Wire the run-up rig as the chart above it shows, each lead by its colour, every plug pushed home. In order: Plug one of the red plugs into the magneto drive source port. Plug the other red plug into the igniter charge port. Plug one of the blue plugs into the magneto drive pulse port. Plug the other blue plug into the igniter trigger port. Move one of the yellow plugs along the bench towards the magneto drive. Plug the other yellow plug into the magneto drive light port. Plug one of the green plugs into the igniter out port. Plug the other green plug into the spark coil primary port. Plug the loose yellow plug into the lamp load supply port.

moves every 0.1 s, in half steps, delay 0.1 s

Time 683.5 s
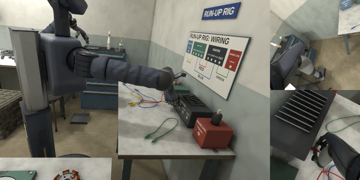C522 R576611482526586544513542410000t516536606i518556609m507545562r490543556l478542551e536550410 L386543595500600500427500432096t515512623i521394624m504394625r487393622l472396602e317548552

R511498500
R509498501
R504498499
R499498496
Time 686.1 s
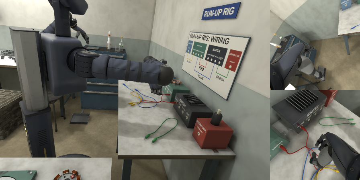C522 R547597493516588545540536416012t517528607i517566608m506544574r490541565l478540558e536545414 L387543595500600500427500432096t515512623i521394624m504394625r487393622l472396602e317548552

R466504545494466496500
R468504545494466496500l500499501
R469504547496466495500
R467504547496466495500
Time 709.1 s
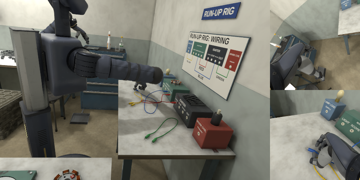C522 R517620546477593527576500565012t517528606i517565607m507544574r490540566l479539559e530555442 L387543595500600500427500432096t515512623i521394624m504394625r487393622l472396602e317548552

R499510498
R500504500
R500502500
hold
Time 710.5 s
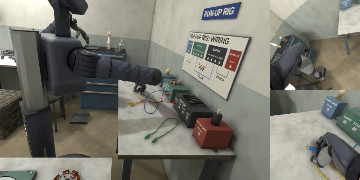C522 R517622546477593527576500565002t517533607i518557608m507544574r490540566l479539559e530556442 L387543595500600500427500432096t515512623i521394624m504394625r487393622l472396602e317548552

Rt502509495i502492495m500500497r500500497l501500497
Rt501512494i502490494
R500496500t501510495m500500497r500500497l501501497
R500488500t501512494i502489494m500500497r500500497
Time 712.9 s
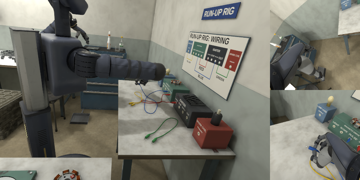C522 R519606542478593528582502557001t518535606i521555608m507545562r490543556l478542551e533548437 L387543595500600500427500432096t515512623i521394624m504394625r487393622l472396602e317548552

R519490450493534505500t502510495i499490494
R521498449496534506500t502511494i501489493
R522502446496534506500t501512494
R522502446494534507500
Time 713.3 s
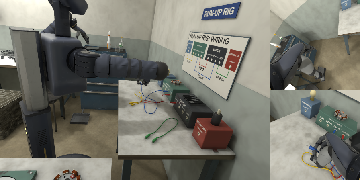C522 R523603531482594530594507535000t519535606i519555608m507545562r490543556l478542551e535545431 L387543595500600500427500432096t515512623i521394624m504394625r487393622l472396602e317548552

R520502447494534507500
R520502447496534506500
R520502447496536506500
R520500447496536506500
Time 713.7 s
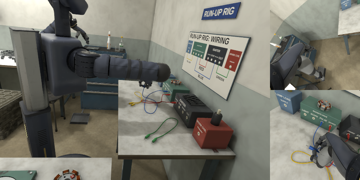C522 R528603519486594531599512509000t519535606i519555608m507545562r490543556l478542551e536545425 L387543595500600500427500432096t515512623i521394624m504394625r487393622l472396602e317548552

R522500446496534506500
R521502444497534508500
R521502444498534507500e502494471
R520502447498534507500
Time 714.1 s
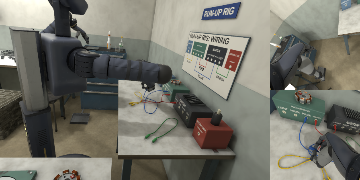C522 R533603505490594533596518478000t519535606i519555608m507545562r490543556l478542551e536545417 L387543595500600500427500432096t515512623i521394624m504394625r487393622l472396602e317548552

R520500447499534509500
R520500447499536509500
R522502446500536506500
R522502446500534506500
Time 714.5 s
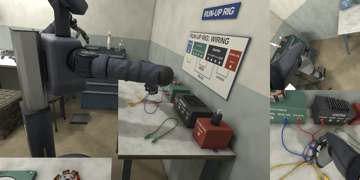C522 R537604495493594535587523456000t519535606i519555608m507545562r490543556l478542551e536545412 L387543595500600500427500432096t515512623i521394624m504394625r487393622l472396602e317548552

R519502445501534508500
R519502445503536507500
R519502445502536506500
R520500447502534506500
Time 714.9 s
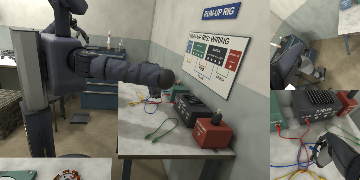C522 R542604483498593538571528435000t519535606i519555608m507545562r490543556l478542551e536546403 L387543595500600500427500432096t515512623i521394624m504394625r487393622l472396602e317548552

R522500446503534507500
R520502447505536507500
R520502447504536505500
R519500445504534505500
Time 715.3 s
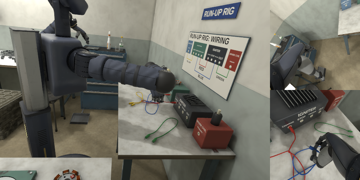C522 R547604470505591540547534418000t519535606i519555608m507545562r490543556l478542551e533546392 L387543595500600500427500432096t515512623i521394624m504394625r487393622l472396602e317548552

R519500445504534505500
R520502447506536504500
R521502449506536504500
R522502451506532504500
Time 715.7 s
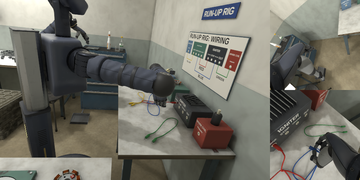C522 R552604459512590541525538411000t519535606i519555608m507545562r490543556l478542551e531546384 L387543595500600500427500432096t515512623i521394624m504394625r487393622l472396602e317548552

R523506459505528502500
R526512473503520501500
R529514487501510502500t500511495i502488492
R531518497
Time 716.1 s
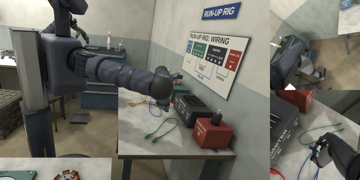C522 R557606450519589542505541409000t519535606i519555608m507545562r490543556l478542551e528546378 L387543595500600500427500432096t515512623i521394624m504394625r487393622l472396602e317548552

R531520503e504500511
R529518502e505500513
R524514501e504502509
R513508499e502502506
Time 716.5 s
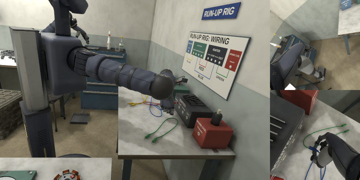C522 R564610450519589541504542409000t518535606i521555608m507545562r490543556l478542551e529546380 L387543595500600500427500432096t515512623i521394624m504394625r487393622l472396602e317548552

hold
R500500500502502499500
hold
hold
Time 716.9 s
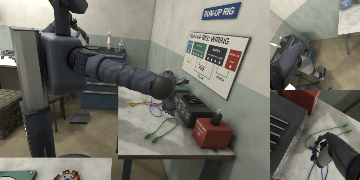C522 R566611450519589542503542409000t518535606i521555608m507545562r490543556l478542551e529547380 L387543595500600500427500432096t515512623i521394624m504394625r487393622l472396602e316548552

hold
R496482500498498501500
R491466499499498503500
R485472499500498506500
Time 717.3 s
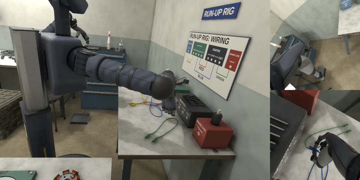C522 R565610450519589542504542409000t518535606i521555608m507545562r490543556l478542551e529546380 L387543595500600500427500432096t515512623i521394624m504394625r487393622l472396602e316548552

R480486499499496509500
R487506499499496509500
R496522500
R500526500499500503500
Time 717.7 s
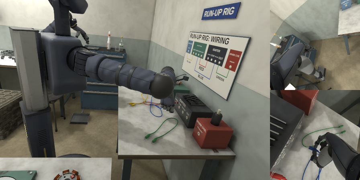C522 R562607450513590542503542409000t518535606i521555608m507545562r490543556l478542551e529546380 L387543595500600500427500432096t515512623i521394624m504394625r487393622l472396602e316548552

R504522500
R503512501
R500504500
hold
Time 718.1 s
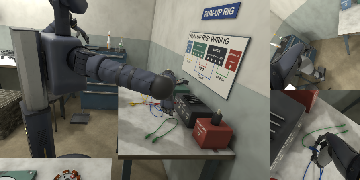C522 R562611450512590541503541409000t518535606i521555608m507545562r490543556l478542551e529547380 L387543595500600500427500432096t515512623i521394624m504394625r487393622l472396602e316548552

Rt502511495i501488491
R502500499
R511500500
R522500502
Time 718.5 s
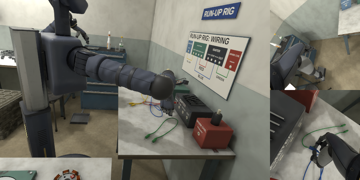C522 R562611450512590541503541409000t519535606i519555608m507545562r490543556l478542551e529547380 L387543595500600500427500432096t515512623i521394624m504394625r487393622l472396602e316548552

R531500503
R534500504
R531500503
R527500502500500500500
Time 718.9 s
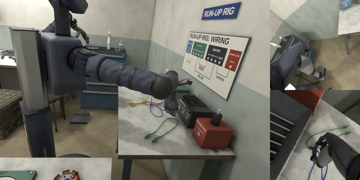C522 R568611451512590541503541409000t519535606i519555608m507545562r490543556l478542551e530547383 L387543595500600500427500432096t515512623i521394624m504394625r487393622l472396602e316548552

R515500501
hold
hold
hold
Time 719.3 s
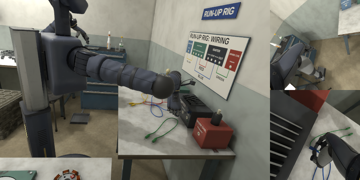C522 R572611451512590541503541409000t519535606i519555608m507545562r490543556l478542551e531547384 L387543595500600500427500432096t515512623i521394624m504394625r487393622l472396602e316548552

R504500500502490489500
R509500501504480477500
R508500499502486482500
R509500501
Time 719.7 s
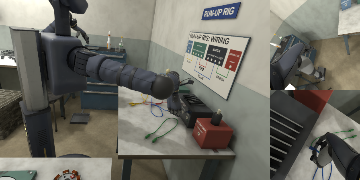C522 R573611451516589543513542410000t519535606i519555608m507545562r490543556l478542551e530547382 L387543595500600500427500432096t515512623i521394624m504394625r487393622l472396602e316548552

R510500503
R510500503
R509500501
R506498500
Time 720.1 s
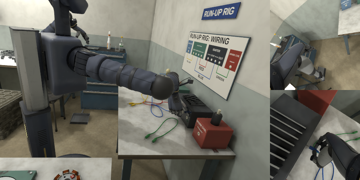C522 R575611452518588544516541410000t519535606i519555608m507545562r490543556l478542551e530547382 L387543595500600500427500432096t515512623i521394624m504394625r487393622l472396602e316548552

R504498500
hold
hold
R507500502t501513494i503486490m500500501
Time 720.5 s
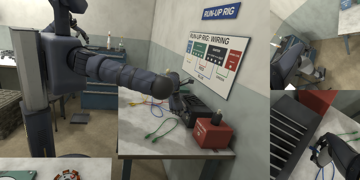C522 R576611452518588544516541410000t519535606i519555608m507545562r490543556l478542551e530547382 L387543595500600500427500432096t515512623i521394624m504394625r487393622l472396602e316548552

R510500503t502518490i505482486
R512500504t502519490i505481485
R515500505t502520489i505480484
R514500503
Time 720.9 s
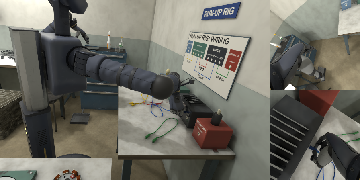C522 R577612452518588544516541410000t519535606i519555608m507545563r490543556l478542551e530548383 L387543595500600500427500432096t515512623i521394624m504394625r487393622l472396602e316548552

R517498504
R519498505
R519500505
R519500505
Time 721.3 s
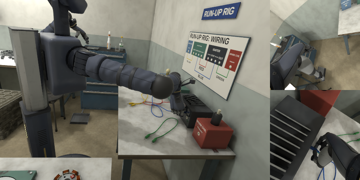C522 R578612452518588543516541410000t517536606i519556608m507545563r490543556l478542551e531548384 L386543595500600500427500432096t515512623i521394624m504394625r487393622l472396602e317548552

R512500504
hold
hold
R511498502
R510498503
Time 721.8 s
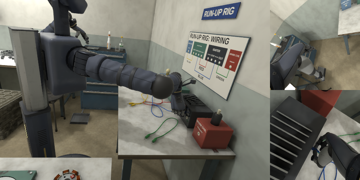C522 R579612452518588543516541410000t517536606i519556608m507545563r490543556l478542551e531548385 L386543595500600500427500432096t515512623i521394624m504394625r487393622l472396602e316548552

R505498502
R498498501
R496500500
R496500500
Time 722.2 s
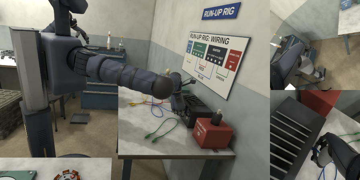C522 R579612452518588544516541410000t518536606i519556608m507545563r490543556l478542551e531548384 L387543595500600500427500432096t515512623i521394624m504394625r487393622l472396602e316548552

hold
hold
R498498501t501510496i502488493
R498496501t499500500i500499500
R492484495t500498500i500501500
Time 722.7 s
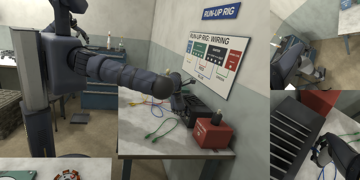C522 R578611452518588544516541410000t519536606i521556609m507545563r490543556l478542551e531548384 L387543595500600500427500432096t515512623i521394624m504394625r487393622l472396602e316548552

R483470489501500497500t499497500i498502499
R463458489502504495500t500496500i499503499
R444450489502508493500t499493501i498509499m500499504r500499502l500499501
R432448492500508494500t500496500m500500506r500498506l501498506
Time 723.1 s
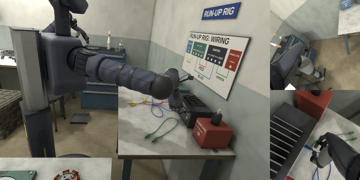C522 R572604450521587544515542410006t518532606i518559608m507545563r490543556l478542551e529546380 L387543595500600500427500432096t515512623i521394624m504394625r487393622l472396602e316548552

R432450492497504493500m500500506r500499505l500499504
R449454490493492494500m499500506r500499503l500499502
R466456485489482498500m499499505r500498503l501499503
R479458480486474501500t499500500r500498503
